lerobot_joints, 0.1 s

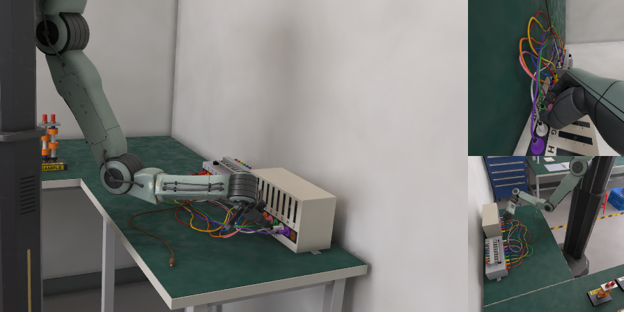R joints 73 23 77 60 -97 -142, 438 -469 51, 67 -32 -67, 46 89 3, 0, tips 19 43 148, 22 69 150, 9 55 75, -13 52 67. Torso joints 639. Base. Camera -918 -1265 663, 80 54 -26, 58 -81 8
{"j1.pos": 72.6, "j2.pos": 23.0, "j3.pos": 76.7, "j4.pos": 59.5, "j5.pos": -96.5, "j6.pos": -142.2, "grip.pos": 0, "thumb_x.pos": 19.1, "thumb_y.pos": 43.0, "thumb_z.pos": 147.8, "index_x.pos": 21.5, "index_y.pos": 69.2, "index_z.pos": 150.1, "middle_x.pos": 8.6, "middle_y.pos": 54.8, "middle_z.pos": 74.8, "ring_x.pos": -13.4, "ring_y.pos": 52.0, "ring_z.pos": 66.8, "t1.pos": 639.5, "forward.pos": 0.0, "left.pos": 0.0, "turn_left.pos": 0.0}

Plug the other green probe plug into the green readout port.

{"j1.pos": 72.3, "j2.pos": 24.7, "j3.pos": 74.5, "j4.pos": 59.4, "j5.pos": -97.5, "j6.pos": -143.1, "grip.pos": 0, "thumb_x.pos": 21.2, "thumb_y.pos": 56.7, "thumb_z.pos": 143.0, "index_x.pos": 24.0, "index_y.pos": 54.9, "index_z.pos": 145.0, "middle_x.pos": 8.6, "middle_y.pos": 54.3, "middle_z.pos": 75.1, "ring_x.pos": -13.5, "ring_y.pos": 51.6, "ring_z.pos": 67.4, "t1.pos": 639.5, "forward.pos": 0.0, "left.pos": 0.0, "turn_left.pos": 0.0}
